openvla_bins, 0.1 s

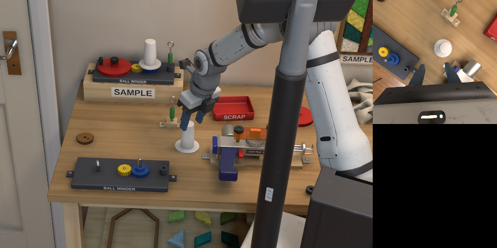R 15 -5 1722, -21 69 70, 74 -35 57, 48. Camera 1111, 4 -82 -57

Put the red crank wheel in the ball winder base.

143 124 138 126 129 126 111
